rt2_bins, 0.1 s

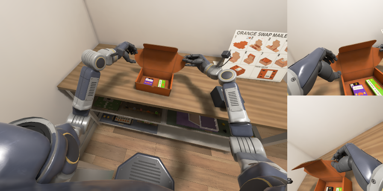R 682 -115 186, 20 96 -18, 98 -20 1, 0, tips 15 39 123, 20 52 125, 3 51 125, -13 50 121, -27 50 109. L 600 167 216, 47 -48 -74, -87 -9 -49, 38, tips 15 -20 124, 21 -73 126, 4 -73 126, -12 -74 122, -28 -76 109. Base. Head 12 53. Camera 107 15 539, 59 12 -80, 20 -98 0

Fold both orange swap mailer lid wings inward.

0 128 128 128 128 128 128 254 128 128 128 128 128 128 128 128 128 128 128 128 128 128 128 134 136 127 110 138 125 153 128 128 128 128 128 128 128 128 128 128 128 128 128 128 128 128 128 128 128 128
